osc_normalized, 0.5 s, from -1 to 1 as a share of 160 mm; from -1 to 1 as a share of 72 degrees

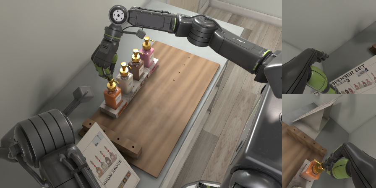R 599 -52 206, 1 2 -100, 0 100 2, 0, tips 14 41 124, 23 48 125, 6 49 125, -10 41 60, -21 41 54. L 466 356 411, 0 0 -100, -100 0 0, 96, tips 15 12 123, 21 -106 124, 4 -106 125, -13 -107 122, -28 -104 102. Base. Camera 158 455 920, 32 -54 -78, -86 -51 -1

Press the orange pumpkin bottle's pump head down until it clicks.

[-0.002, 0.000, 0.094, 0.000, 0.000, 0.000, 1.00, 0.000, 0.012, -0.005, 0.002, 0.008, -0.004, -0.002, 0.003, -0.001, 0.001, 0.000, 0.007, -0.002, -0.003, 0.007, 0.006, -0.002, -0.002, 0.000, 0.000, 0.000, -1.00, 0.000, 0.000, 0.000, 0.000, 0.000, 0.000, 0.000, 0.000, 0.000, 0.000, 0.000, 0.000, 0.000, 0.000, 0.000, 0.000, 0.000, 0.000]
